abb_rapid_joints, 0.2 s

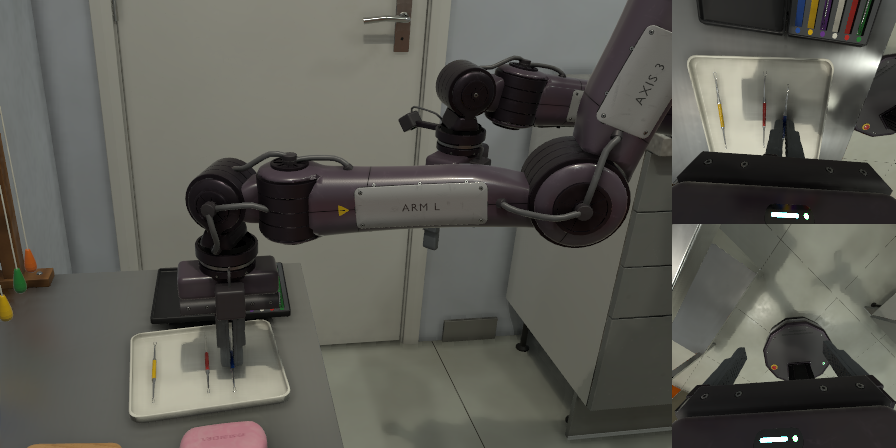R joints 5 -6 -44 92 -2 -100 47, 368 75 92, 0 0 -100, 0 -100 0, 110. L joints 12 7 29 74 -7 -88 -66, 467 441 25, 0 0 -100, -68 -73 0, 4. Torso joints 805. Camera -21 923 514, 52 -74 -42, -81 -59 3
T_ROB_R: MoveAbsJ [5.5,-5.9,-44.4,91.7,-2.3,-99.7,47.0], vmax, fine, tool0;
T_ROB_R: g_MoveTo 110.0;
T_ROB_L: MoveAbsJ [11.9,6.7,29.1,74.3,-7.3,-87.7,-65.7], vmax, fine, tool0;
T_ROB_L: g_MoveTo 3.8;
Set_torso [805.2];

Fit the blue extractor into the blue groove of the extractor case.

T_ROB_R: MoveAbsJ [5.5,-5.9,-44.3,91.7,-2.4,-99.7,47.0], vmax, fine, tool0;
T_ROB_L: MoveAbsJ [13.3,6.3,26.4,76.0,-6.5,-90.7,-63.8], vmax, fine, tool0;
T_ROB_L: g_MoveTo 0.0;
